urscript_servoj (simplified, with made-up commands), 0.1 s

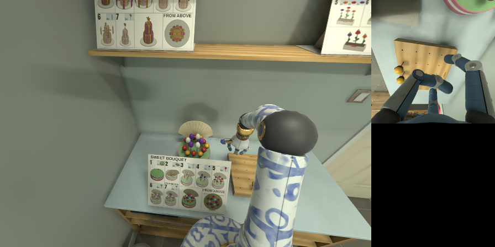R joints 4 27 -4 103 1 46 11, 533 -61 1008, 8 -3 -100, 94 -33 8, 48, tips 0 28 103, 30 17 146, -30 17 147. Torso joints 593. Base. Camera 25 162 1628, 76 10 -64, 12 -99 0
servoj([0.0687, 0.4697, -0.0646, 1.7941, 0.0194, 0.7999, 0.1979])
rq_move(168)
set_thumb([0.000, 0.028, 0.103])
set_index([0.030, 0.017, 0.146])
set_middle([-0.030, 0.017, 0.147])
set_torso([0.593])
set_base([0.000, 0.000, 0.0000])

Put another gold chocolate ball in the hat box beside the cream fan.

servoj([0.0194, 0.4244, -0.1707, 1.8882, -0.1019, 0.7812, 0.3242])
rq_move(167)
set_thumb([0.000, 0.029, 0.103])
set_index([0.030, 0.017, 0.147])
set_base([0.000, 0.000, -0.0001])
